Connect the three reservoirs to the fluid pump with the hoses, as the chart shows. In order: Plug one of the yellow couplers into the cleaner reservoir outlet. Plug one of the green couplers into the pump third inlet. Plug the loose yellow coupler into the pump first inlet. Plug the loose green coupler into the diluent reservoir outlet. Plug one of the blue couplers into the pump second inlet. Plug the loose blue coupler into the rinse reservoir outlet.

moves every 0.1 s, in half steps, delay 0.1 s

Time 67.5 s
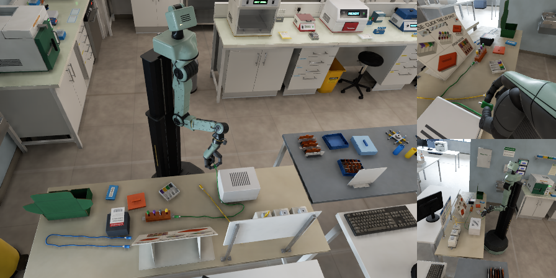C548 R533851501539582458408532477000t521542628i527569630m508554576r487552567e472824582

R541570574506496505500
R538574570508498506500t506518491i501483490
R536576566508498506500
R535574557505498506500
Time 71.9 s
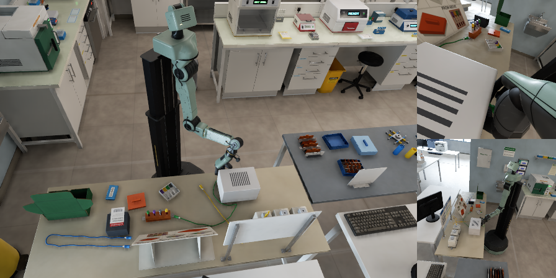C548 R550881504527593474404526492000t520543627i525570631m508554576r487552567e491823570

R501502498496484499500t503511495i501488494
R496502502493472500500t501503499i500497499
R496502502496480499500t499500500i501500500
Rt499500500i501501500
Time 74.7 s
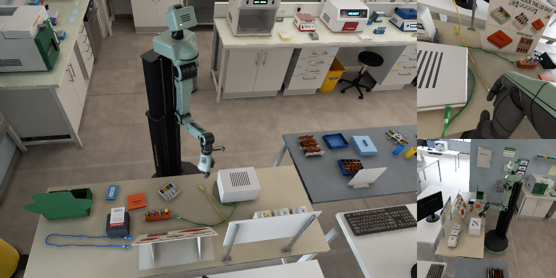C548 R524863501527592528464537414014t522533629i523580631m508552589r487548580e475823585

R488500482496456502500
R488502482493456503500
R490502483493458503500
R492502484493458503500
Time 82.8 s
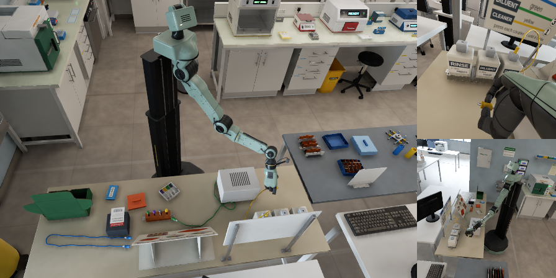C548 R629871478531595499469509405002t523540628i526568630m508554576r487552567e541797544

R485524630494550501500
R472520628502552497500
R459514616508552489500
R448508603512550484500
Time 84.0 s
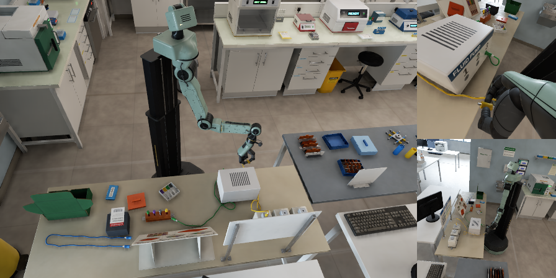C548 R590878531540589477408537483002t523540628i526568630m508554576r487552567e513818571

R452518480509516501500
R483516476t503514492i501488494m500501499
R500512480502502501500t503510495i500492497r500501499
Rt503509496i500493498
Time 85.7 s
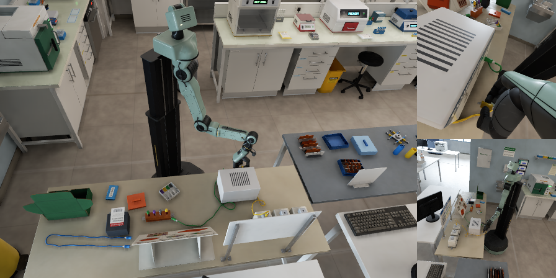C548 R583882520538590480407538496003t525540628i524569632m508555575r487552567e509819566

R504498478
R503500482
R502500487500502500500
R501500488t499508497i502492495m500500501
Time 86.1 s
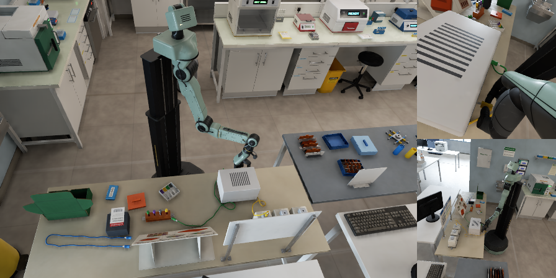C548 R584881515537591480407537497003t525540628i524569632m508555575r487552567e512818564

R501498491501502498500
R502498494501504498500
R502500497
R502500497502502501500t500509496i501491495
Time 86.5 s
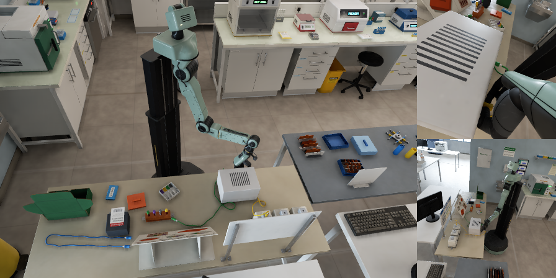C548 R584881513537591480407538500003t524540628i525569631m508555576r487552567e513817563

R504500495502502501500t501511495i502489494
R505500494502504501500t501513494i502487493
R505500489502506501500t501514493i503486492
R506500485503510500500t501516492i503484491
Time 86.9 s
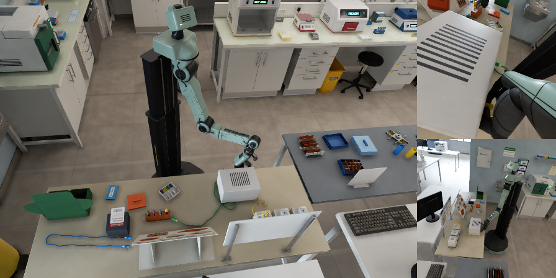C548 R584881512536591480407537502002t523540628i524569631m508555576r487552567e514817562

R507500480504512501500t503517492i504482490
R508498479504510501500
R507498480503506500500t505517492
R505500486i504483490
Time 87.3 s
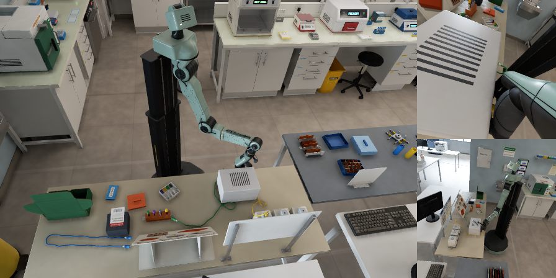C548 R585881510534592480407536510001t520541627i524568630m508555576r487552567e517815559

hold
hold
hold
hold
R505500486
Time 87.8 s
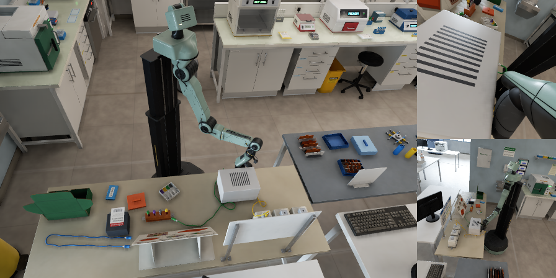C548 R585881510534592480408536511001t520541627i524569630m508555576r487552567e517815559

R506500485503502500500
R507500483
hold
R506500485t506516492
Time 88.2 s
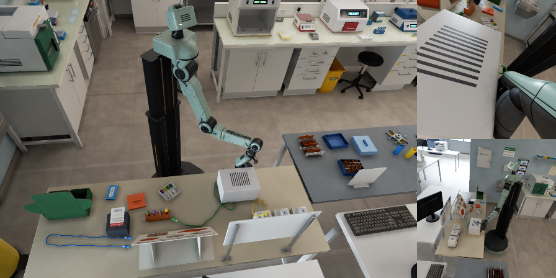C548 R585881510534592480408536512001t519541627i524569630m508555576r487552567e518815558

hold
hold
R502502494494486498500t503508496i502491495
R497504500490474497500t501500500i500499500
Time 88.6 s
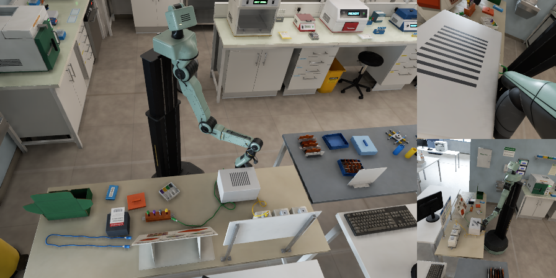C548 R585881509534592480407537510001t519541627i524569630m508555576r487552567e518815558

R497504500494480498500t500499500i500501500
hold
Rt499500500i500501500
R502502501
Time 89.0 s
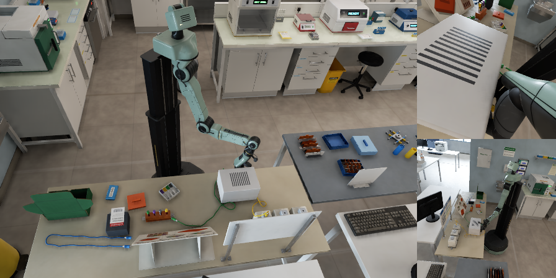C548 R584881509538590480408538498004t519539628i524570630m508555576r487552567e513817562

Rt500495500i499505500m500500501r500500501
Rt502492501i499510500m500499506r500498506
Rt504492501m500500507r500497508
R498498499t503497501i500504500m500500507r500497508
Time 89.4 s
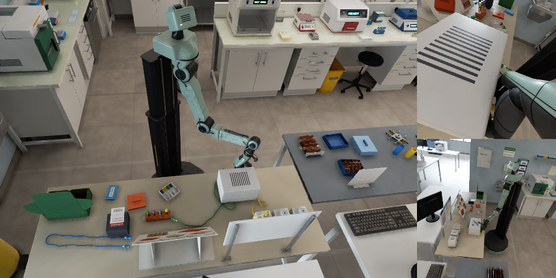C548 R584881510538591480407538498013t520533628i523577631m508554579r487550571e513817562

R496494499498500499500t502502500m500500506r500499506
R489482505496502495500i500499500m500499505r500500504
R481468509494502488500m500498505r500500503
R469452512492500484500
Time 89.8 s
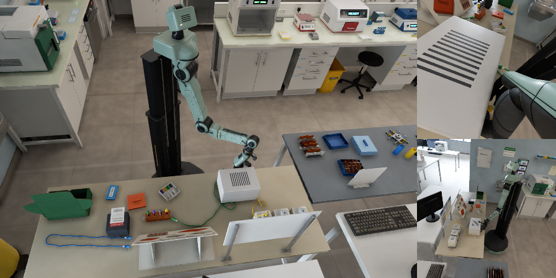C548 R583878510540589478409541498014t522533628i523579631m508553587r487548578e511818563

R457442516490496483500t500501500i500499500
R446438517488488486500i500498499
R438436517488482489500i500499500
R432434515487478491500i500498500
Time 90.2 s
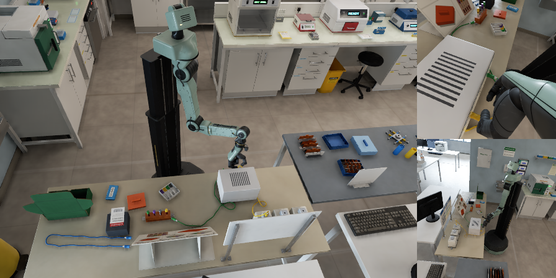C548 R573865514551582474414550488011t522535628i523578630m508552589r487548579e496822569

R426434511487474493500i500500501
R420438499489472495500
R418446480491474499500i500501500
R422460458492478504500
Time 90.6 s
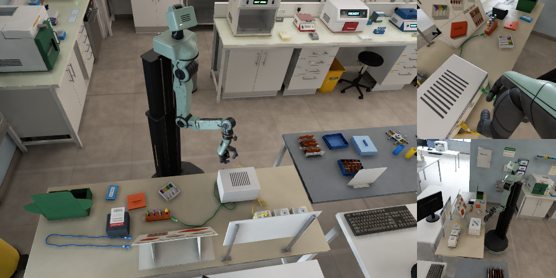C548 R557850515560577479421553468011t522535628i523578631m508552589r487548579e477824578

R429472441493480510500
R435484426494484515500
R439494417496490519500
R444502413498492520500
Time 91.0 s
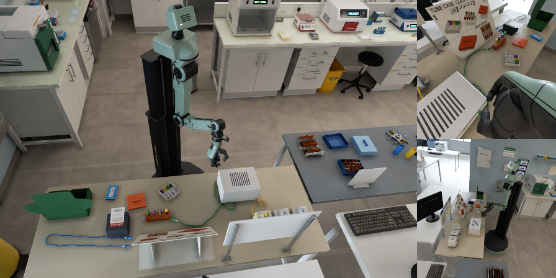C548 R541845502557581485423545455011t522535628i523578631m508552589r487548579e474824582

R447506410498492520500
R449508407498494520500
R451508408499492522500
R451506408501490523500
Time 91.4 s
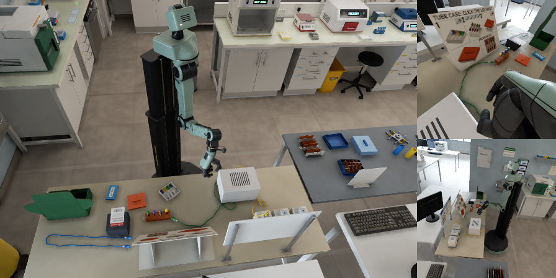C548 R528847482546588488421534449011t522535628i523578631m508552589r487548579e481824575

R452506406501488523500
R453508404501484523500
R451508403504482522500
R450506405505480524500
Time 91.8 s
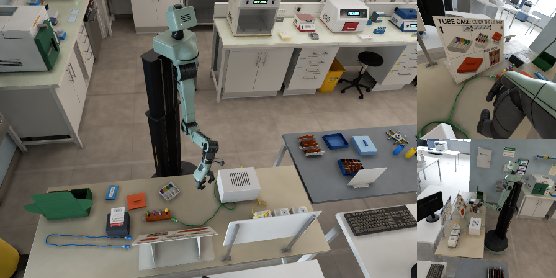C548 R517849462532595495423523441011t522535628i523578631m508552589r487548579e487822561

R449506407510478524500
R445504416514478525500
R439498424516480526500
R436494439517484527500
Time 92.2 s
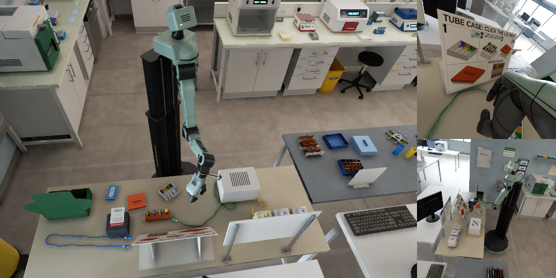C548 R504850443515599509430516430011t522535628i523578631m508552589r487548579e490818543

R434492452517486527500
R432490461515484528500
R431490465509480529500
R438492470503478527500
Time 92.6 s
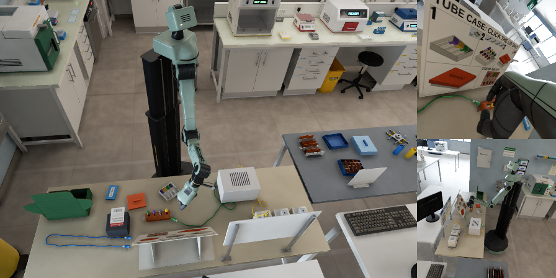C548 R488848434493597522436512424011t522535628i523578631m508552589r487548579e491811529

R443494473501476526500
R451494479499478522500
R460494484497482518500
R469498488498488513500
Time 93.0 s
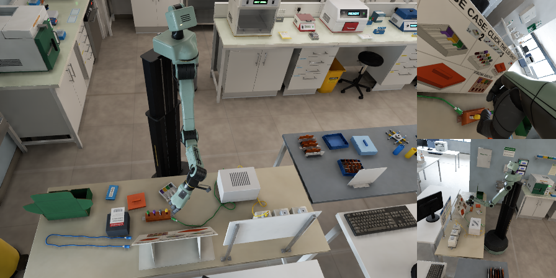C548 R476846429473594520448504414011t522535628i523578631m508552589r487548579e489811527

R480498493499492509500
R492500497
R498500499
hold
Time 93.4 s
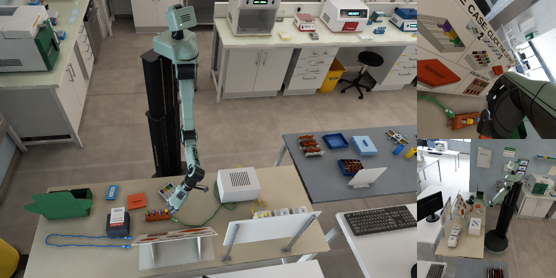C548 R472846427467593518453500412011t522535628i523578631m508552589r487548579e488811528

hold
hold
R500508500e500510503
R500520500e500522503
R502534501e500534503
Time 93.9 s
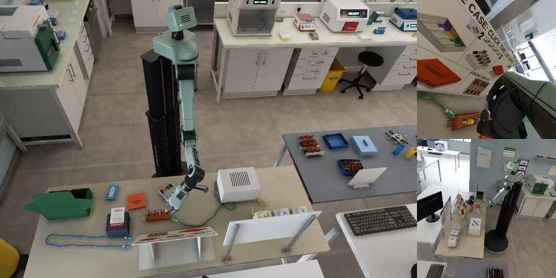C548 R472848427467593518453500412011t522535628i523578631m508552589r487548579e488812528

R500544500e500540503
R500554500e499544504
R500548500e500544503
R500542500e500544503
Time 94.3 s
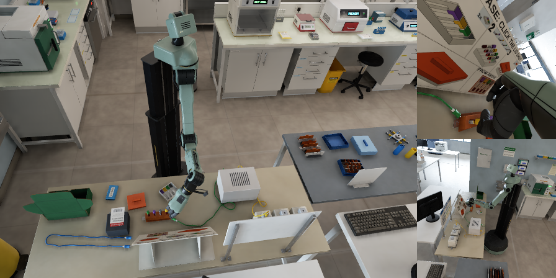C548 R472858427467593518453500412011t522535628i523578631m508552589r487548579e488820528

R500540500e499542502
R500540500e499542502
R500542500e499542502
R500540500e499542502
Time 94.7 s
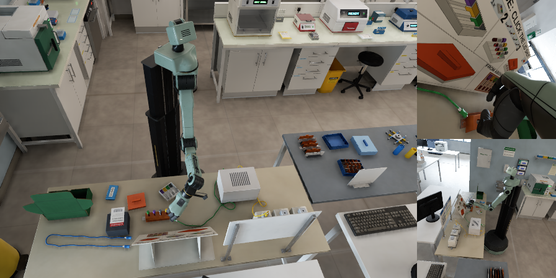C548 R472867427467593518453500412011t522535628i523578631m508552589r487548579e488830528

R500542500e500542503
R500540500e499542502
R502540501e500542503
R502536501e500542500
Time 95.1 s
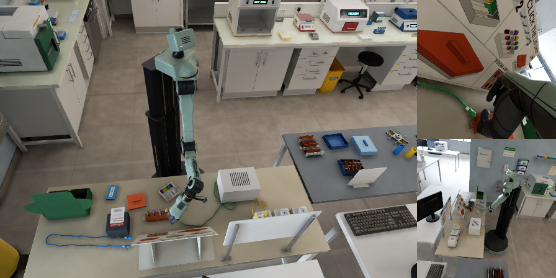C548 R472877427467593518453500412011t522535628i523578631m508552589r487548579e488839528

R500528500e501540498
R500514500e500524500
hold
hold
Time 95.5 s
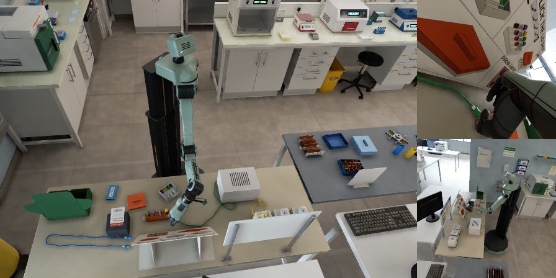C548 R472881427467593518453500412011t522535628i523578631m508552589r487548579e488847528

hold
hold
R497502500
R492512504
R486524509
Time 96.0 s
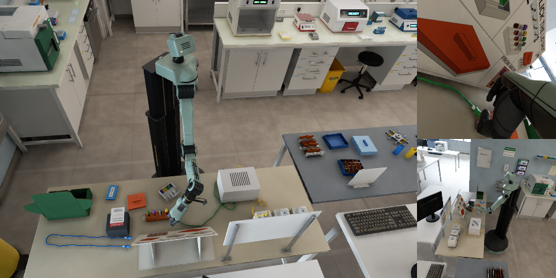C548 R472882427467593518453500412011t522535628i523578631m508552589r487548579e488847528

R483532510
R487536508
R493536503
R499532502t500501500i500498500
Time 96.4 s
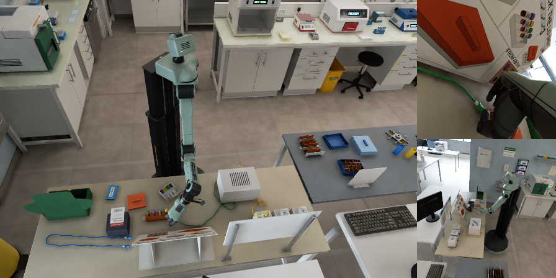C548 R469888429467593518453500412011t522535628i523578631m508552589r487548579e486848531

R500522500t500505500i500495500
R500516500498498499500
R500508500i501495500
R502508504500500500500i501495500
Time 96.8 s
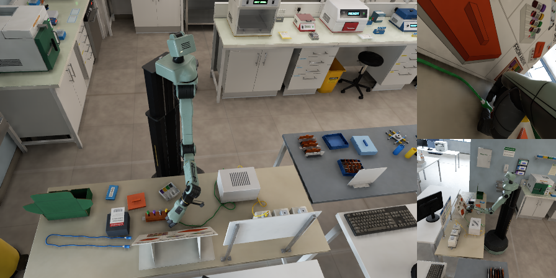C548 R468893429467593517453500412006t522538628i524575630m508552589r487548579e486849532

hold
Rt500501500i500501501
Rt500499499i500500501
Rt500501499i500498500m500500498r500501498
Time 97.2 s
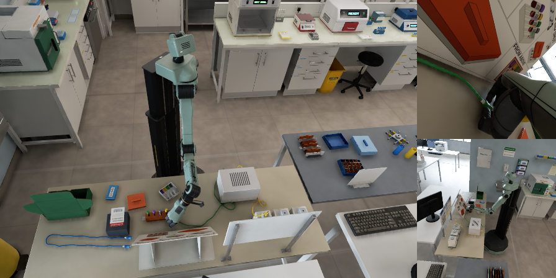C548 R468893429467593517453499412003t522539629i524572630m508552589r487548579e486849532

Rt501503498i501495498m500499496r500500496
hold
Rt501504499i501495499m500500496r500500496
Rt500504499m500500496r500500497
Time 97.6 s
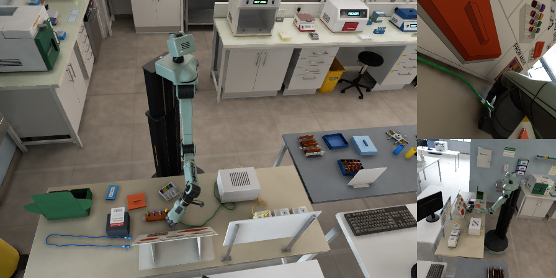C548 R468893429467593517453499412002t523540627i525571629m508551586r487548576e486849533

R502502501t500506498i500494499m500500496r500500497
R503484500t501511495i502489495m500500496r500501497
R506462499t502516492i503484492m500500496r500501497
R507438497496508492500t502514493i503486492r500501497
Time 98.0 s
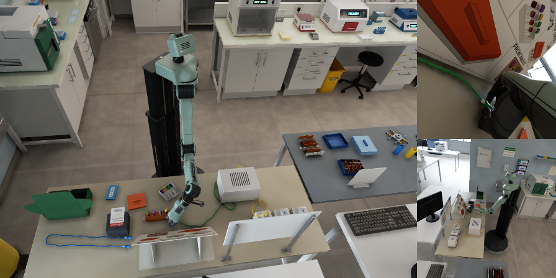C548 R468892429467593517453500412001t522541627i524570630m508551581r487549572e486849532

R507428500491516486500t501511496i502488495m500501497r500501497
R505434504488520482500i502489495
R504444505485522479500t502513495i502487493m500501498r500501498
R504452505484524478500t502515493i502485491m500502498r500502499
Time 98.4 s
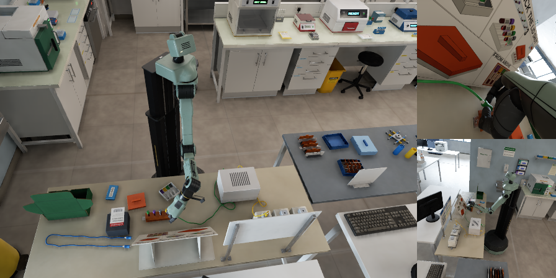C548 R470878429477596514445499417001t522541628i525569631m508552577r487550569e486848530

R503456507482524480500t503516492i503484490
R501456508483524483500t503517491i504483489
R499456512482524484500t502515493i503484491
R499456512479524485500t503516492i504484490
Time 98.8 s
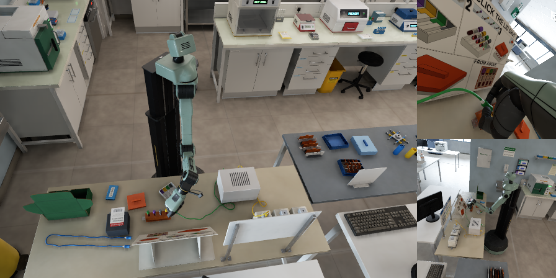C548 R472868430494600502430497429002t522541628i524570630m508554575r487552568e485848531

R498458513479524485500t503517492i502483490
R498456513479524488500i499484489
R497456515478524489500
R496456516478526489500
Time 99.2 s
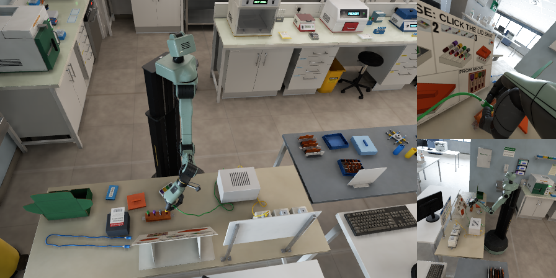C548 R472858432504599485418495444001t521542628i524569631m508554575r487552568e484850533

R497458518479526492500
R497458518477524494500
R496460516475524494500
R496464516475524497500
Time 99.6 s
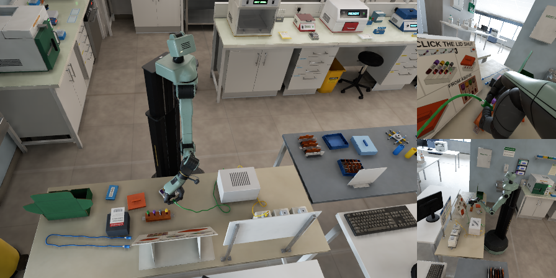C548 R471848435506594467408492462001t521542628i525569631m508554575r487552568e485851536

R497466518474522498500
R497466518474522498500
R497470518473522500500
R496474516473522503500
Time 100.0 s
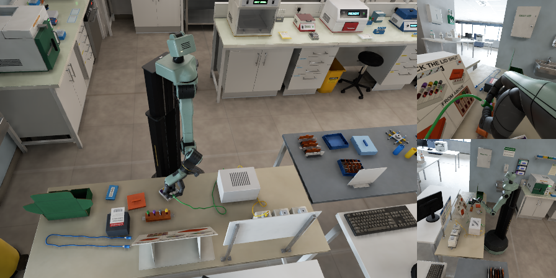C548 R470839438500585448403488481001t521542628i525569631m508554575r487552568e487853541

R496476516472522505500
R498478516472522505500
R498478516474520506500
R498482513478516506500
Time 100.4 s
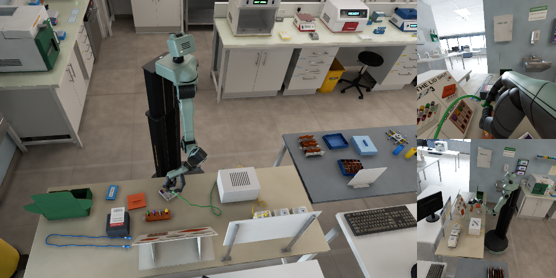C548 R469833441487572432401483501001t521542628i525569631m508554575r487552568e488855547

R499486509484514506500
R498490506486512505500t504515493i503484490
R499492504490508503500t504510496i502488493m500500499r500500499
Rt503506498i501492495
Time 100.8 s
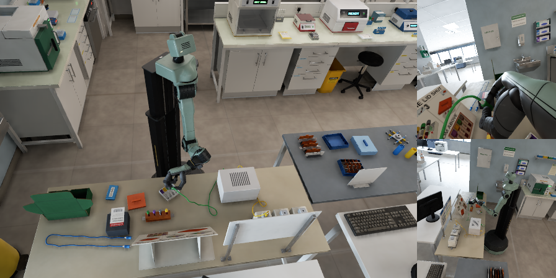C548 R468829443476561424403480514001t521542628i525569631m508554575r487552568e489855550

hold
R499500502
Rm500500501
hold
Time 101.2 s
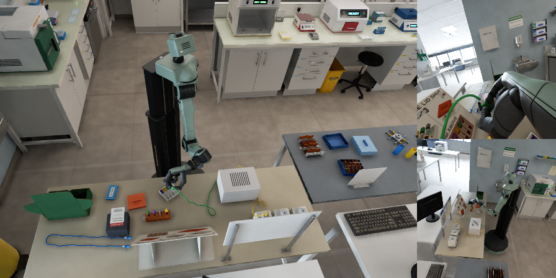C548 R468829444475560424403480516002t523541628i524569631m508554575r487552567e489856550

hold
hold
hold
hold
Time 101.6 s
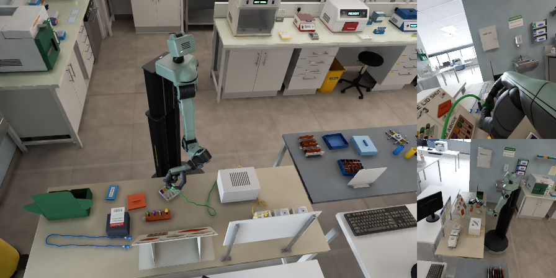C548 R468829444475560424403480516002t523540628i524569630m508554575r487552567e489856550

hold
hold
hold
hold
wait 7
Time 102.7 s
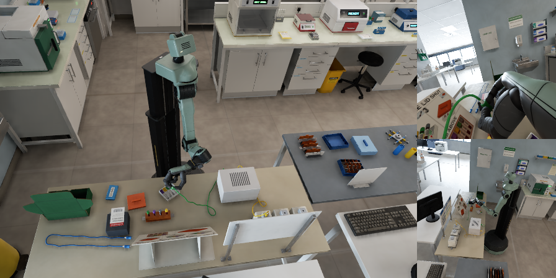C548 R468829444475560424403480516002t523540628i524569630m508554575r487552567e489856550

hold
hold
hold
hold
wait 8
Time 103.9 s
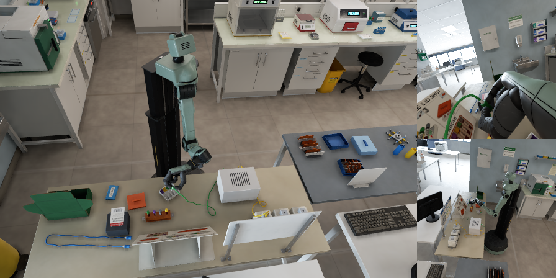C548 R468829444475560424403480516002t523540628i524569630m508554575r487552567e489856550

hold
hold
hold
hold
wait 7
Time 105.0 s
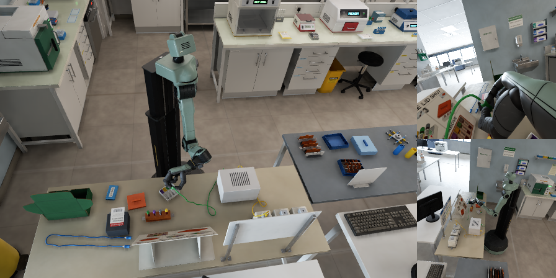C548 R468829444475560424403480516002t523540628i524569630m508554575r487552567e489856550

hold
hold
hold
hold
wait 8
